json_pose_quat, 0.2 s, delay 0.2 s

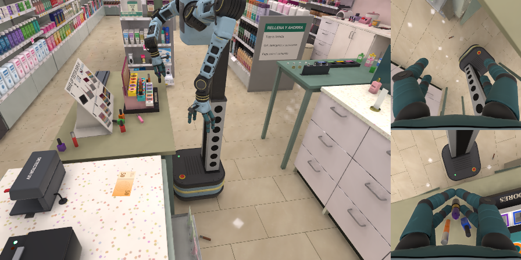R 241 -141 991, -25 7 -97, 26 96 0, 0, tips 18 -7 130, 19 7 130, -19 14 131, -19 -15 131. L 85 477 986, 0 0 -100, 64 -77 0, 100, tips 18 58 131, 19 -58 131, -19 -57 131, -19 58 131. Base. Camera 286 1383 1610, -15 -80 -58, -99 17 3
{"right": {"position": [0.241, -0.141, 0.991], "rotation": [0.128, -0.131, -0.983, -0.019], "gripper": 0.000, "thumb": [0.018, -0.007, 0.130], "index": [0.019, 0.007, 0.130], "middle": [-0.019, 0.014, 0.131], "ring": [-0.019, -0.015, 0.131]}, "left": {"position": [0.085, 0.477, 0.986], "rotation": [0.000, 0.940, 0.341, -0.002], "gripper": 0.100, "thumb": [0.018, 0.058, 0.131], "index": [0.019, -0.058, 0.131], "middle": [-0.019, -0.057, 0.131], "ring": [-0.019, 0.058, 0.131]}, "base": [0.000, 0.000, 0.000]}

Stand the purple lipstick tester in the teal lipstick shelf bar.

{"right": {"position": [0.293, -0.068, 1.049], "rotation": [0.127, -0.138, -0.982, -0.019], "thumb": [0.018, -0.005, 0.129], "index": [0.019, 0.004, 0.129], "middle": [-0.019, 0.010, 0.129], "ring": [-0.019, -0.010, 0.129]}, "left": {"position": [0.085, 0.477, 0.985], "middle": [-0.019, -0.058, 0.131]}}
